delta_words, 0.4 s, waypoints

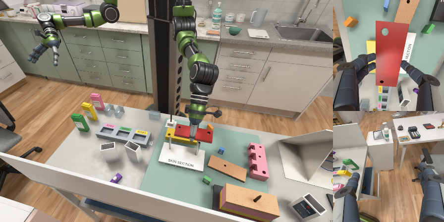R -636 404 778, -21 58 -79, -97 0 26, 126, tips 0 -75 146, 12 74 147, -12 74 147. L 108 512 405, 0 100 1, -25 1 -97, 51, tips 0 34 145, 12 -34 147, -12 -34 147. Base. Camera 660, 0 70 71, 100 0 0

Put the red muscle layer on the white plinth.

R right 0i500500500m500500500 L left 38 down 6 near 29 close 15t500485496i500513498m500513498 B500500500
